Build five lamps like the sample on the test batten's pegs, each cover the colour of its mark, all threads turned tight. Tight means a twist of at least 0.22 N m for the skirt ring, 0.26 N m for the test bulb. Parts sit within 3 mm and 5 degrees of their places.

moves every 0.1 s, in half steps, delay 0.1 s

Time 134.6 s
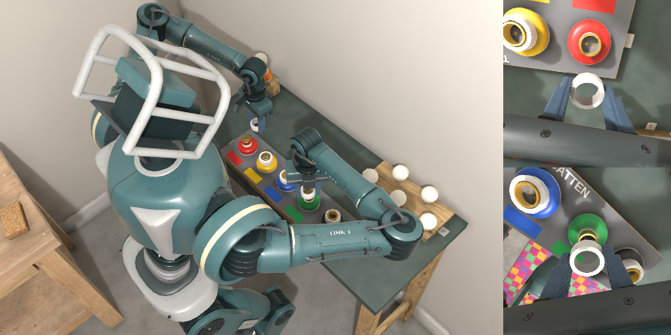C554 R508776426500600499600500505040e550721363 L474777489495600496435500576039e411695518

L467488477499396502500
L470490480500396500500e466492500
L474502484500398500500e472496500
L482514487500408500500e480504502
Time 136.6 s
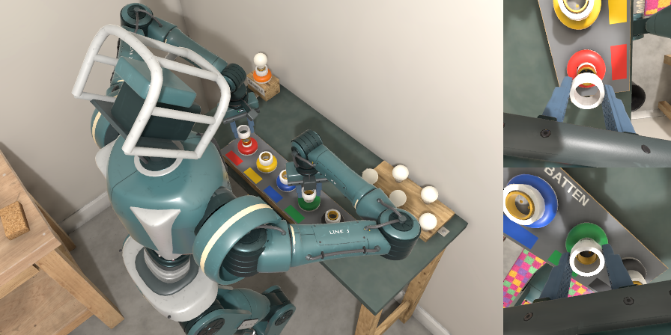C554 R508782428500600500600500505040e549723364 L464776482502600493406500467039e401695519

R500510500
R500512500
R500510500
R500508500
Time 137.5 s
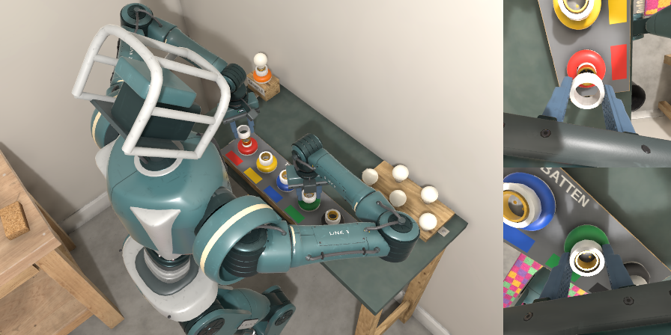C554 R508785428500600500600500505040e549725364 L464776482502600493406500467039e401695519

L504510495
L504510495
L502510494
L502510494
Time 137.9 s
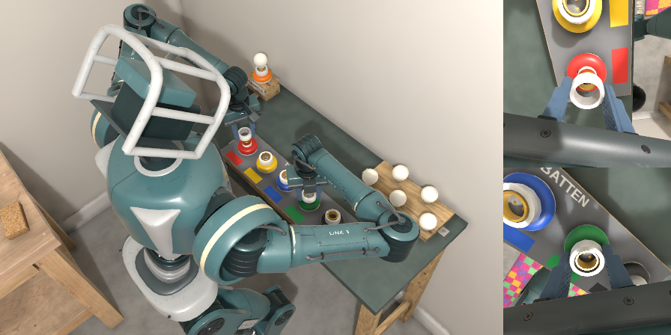C554 R508785428500600500600500505040e549725364 L465779481502600493406500467039e403696519

L504510495
L504510495
L503510497
L500512500
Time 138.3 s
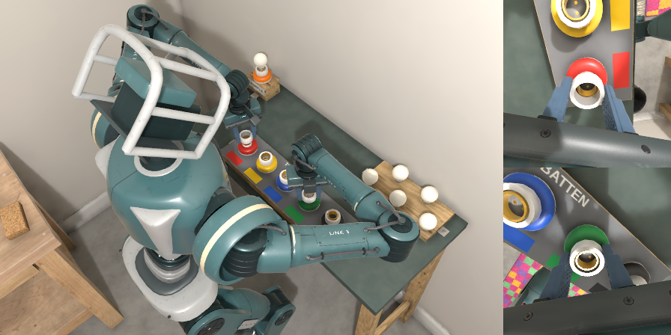C554 R508785428500600500600500505040e549725364 L466781480502600494406500467039e405696519

R500502500 L500516500
R500500500 L500500500
hold
hold
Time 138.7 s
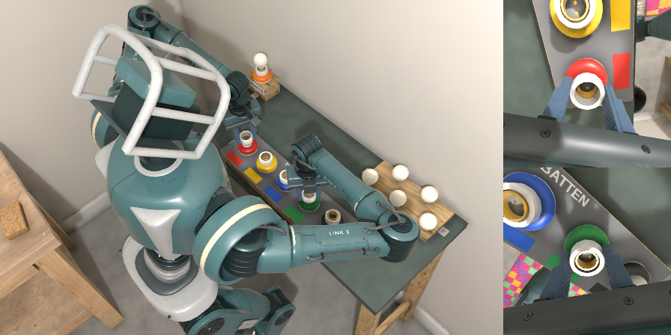C554 R508785428500600500600500505040e549725364 L466781480502600493406500467039e405697519

hold
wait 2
L498498499496500499500
L497496500490500497500
L497496503488500495500
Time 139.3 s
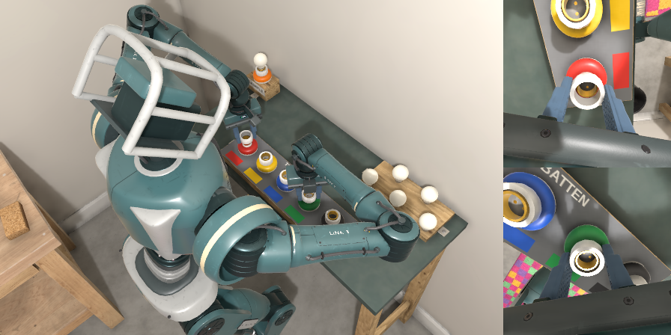C554 R508785428500600500600500505040e549725364 L465780480502600491405499467039e403697519

L498496506
L499498502
L503504497
L504508495
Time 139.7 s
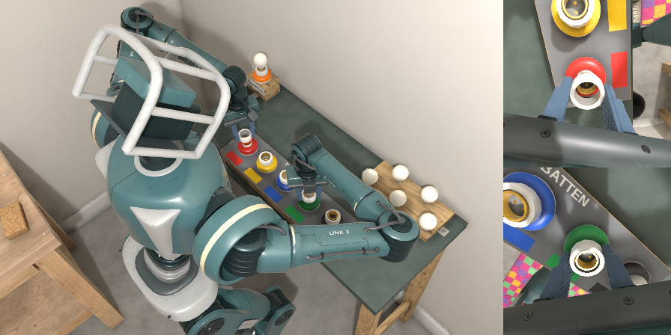C554 R508785428500600500600500505040e549725364 L465780481504599487406500467039e400698519

L501510498
L500510500
L499512502
L499512502
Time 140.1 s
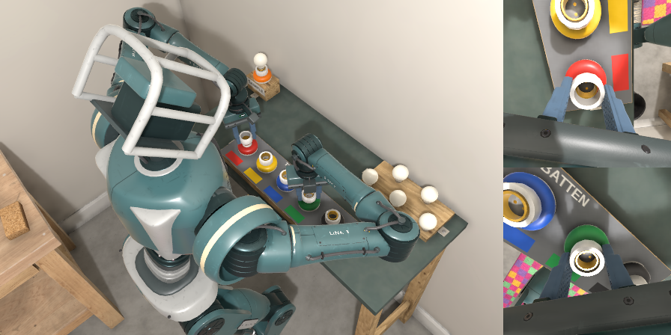C554 R508785428500600500600500505040e549725364 L465782480504599487405500467039e402699519

L500512500
L500510500
L500508500
hold
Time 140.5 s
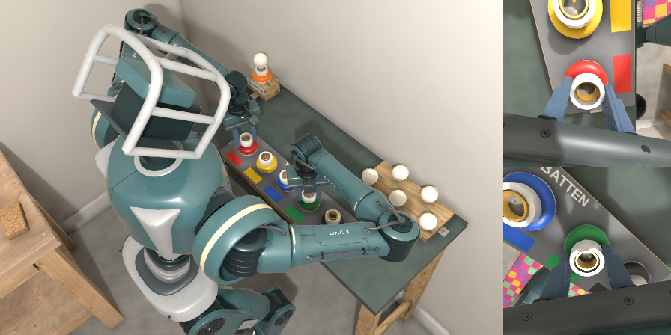C554 R508785428500600500600500505040e549725364 L465784480504599487405500467039e402700520

L500502500
hold
hold
R500502500500542500500 L498502499500542500500
R500502500500586500500 L498502499500586500500e525494498
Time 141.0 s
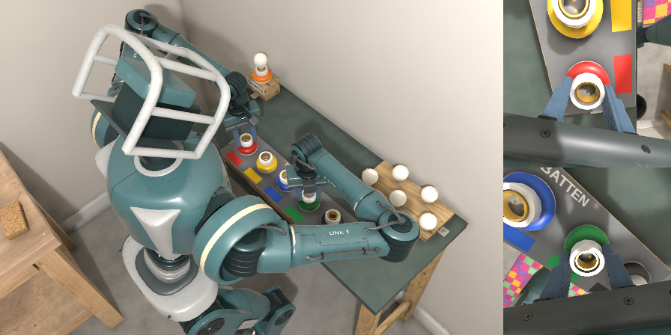C554 R508785428500600500600500505040e549725364 L465785480504599487405500467039e402700520

R500502500500610500500 L498504499500608500500
R500502500501616498500 L498504499502616501500
R500502500501620498500 L498504499502620501500
R500502500503620500500 L497504500500622500500e536494494
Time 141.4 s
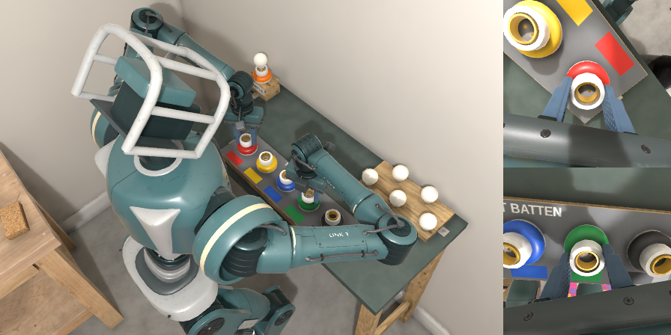C554 R508785428501600500571500429040e548729363 L465785480493599488412500548039e409699519

R500502500502620501500 L497504500500622500500
R500502500502620501500 L499504502500620500500
R500502500501622498500 L499504502501620498500e525494495
R500502500501622498500 L499504502501622498500
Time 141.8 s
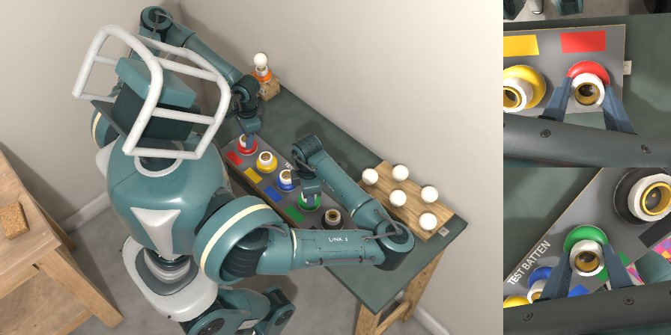C554 R508785428500600500491500400040e546734362 L465785480487599497481501598039e415698518

R500502500501620498500 L500504500503622500500
R500502500500620500500 L500504500502620501500e514490496
R500502500500620500500 L502504501500620500500
R500502500503622500500 L502504501500622500500
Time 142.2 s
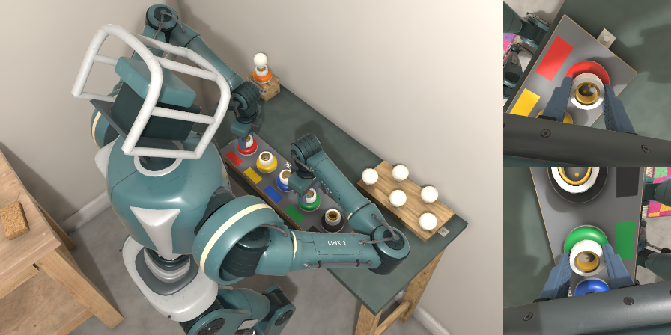C554 R508785428500600500417500444040e544740362 L465785481489599509564500577039e418696517

R500502500501622498500e495510496 L502504501500622500500
R500502500501620498500 L502504501500620500500e479506506
R500502500500620500500e502496501 L502504501500620500500
R500502500500622500500e501498498 L502504501500622500500e462518505
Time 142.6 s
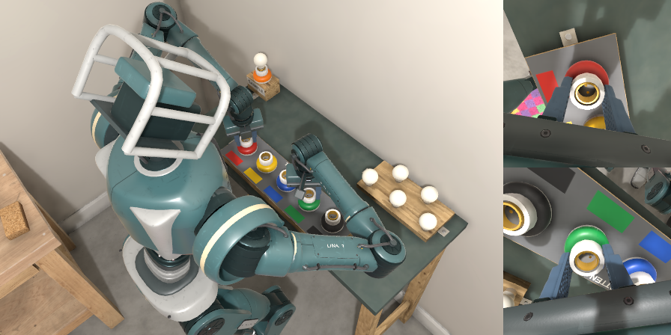C554 R508785428500600500404500529040e543741362 L465785481500599513600500500039e415696518

R501502498501620498500e501500498 L503504500500622500500
R500502500501620498500e501500498 L501502498500620500500
R500502500500622500500 L501502498500620500500
R500502500500614500500e501498498 L501502498500614500500
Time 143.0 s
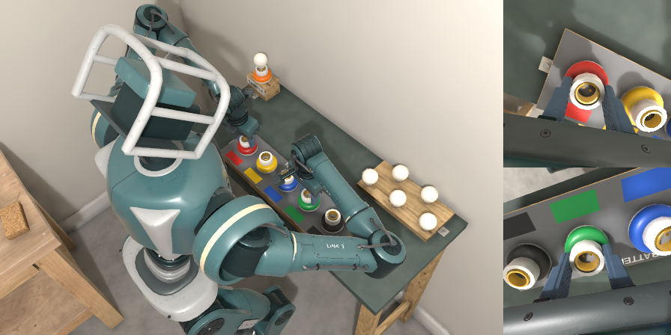C554 R508785428500600500461500592040e543742362 L465785481510599509563500422039e408696519

R500502500500576500500 L500502500500576500500e476500504
R500502500500536500510 L500502500500536500511
R500502500500512500500 L500502500500512500500
hold
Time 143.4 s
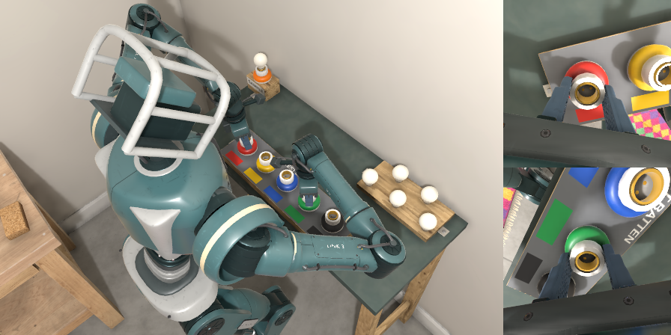C554 R508785428500600500507500600046e543741362 L465785481513599503522500402044e405696519

hold
R500500500500494500500 L500500500500494500500e492512504
R500498500500466500500 L500500500500466500500e493526505
R500498500500434500500 L499498502499434502500
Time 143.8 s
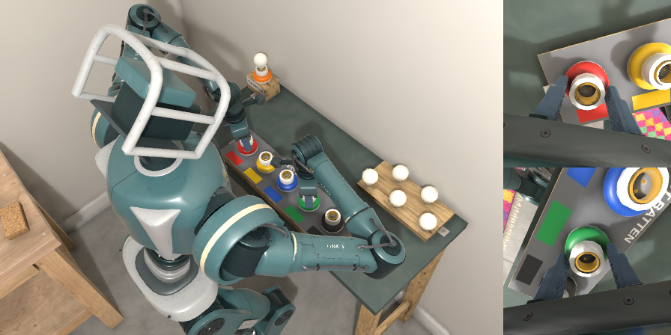C554 R508785428500600500504500600050e544741362 L465785481513599503524500403050e404699519

R500498500500406500500 L499498502499406502500
R501500498498390499500 L500500500496390502500
R501498498498382499500 L500500500496382502500
R500498500499380502500e510472503 L499500502496378502500
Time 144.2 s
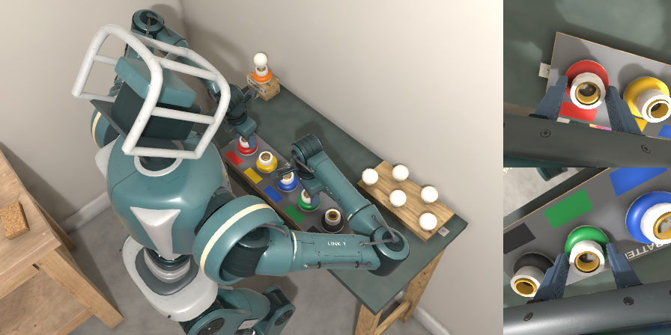C554 R508785428501600500438500578050e546736362 L465785481507599509582500442050e408702519

R500500500499380502500 L500500500497378500500e520508498
R500500500500380500500 L500500500496380499500
R499500502500378500500 L500498500496380499500
R499498502498378499500e506474505 L498500499497380497500
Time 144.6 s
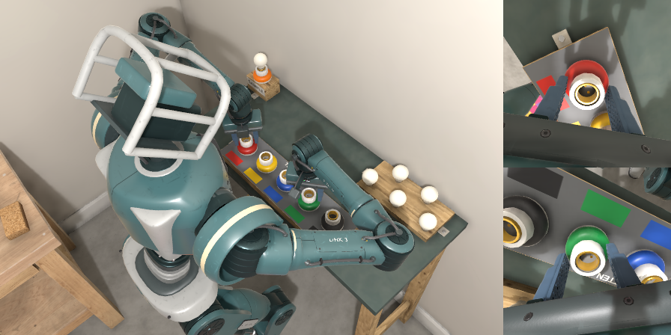C554 R508785428500600501400500502050e547731363 L465785481498600508596500526050e410705519

R500500500497380500500 L498502499497380497500
R500500500499380502500 L500500500497380497500
R500500500499380502500 L500500500497378497500e489508501
R500500500500380500500 L498500499498380496500
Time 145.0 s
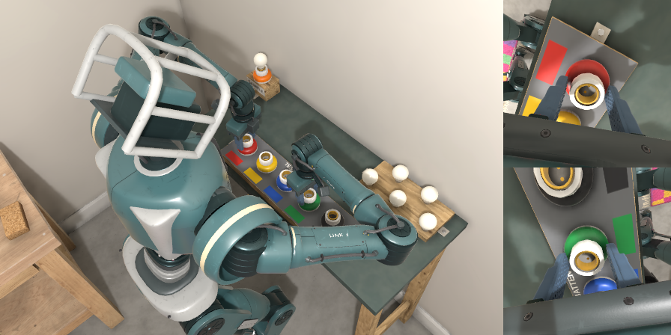C554 R508785428500600500427500431050e548727363 L465785481494600503551500586050e409707520

R502500501500380500500 L500500500501380496500
R500500500498380499500 L500500500501380496500e483508502
R500498500498380499500 L501500498500380497500
R500500500499378502500 L501500498500380497500
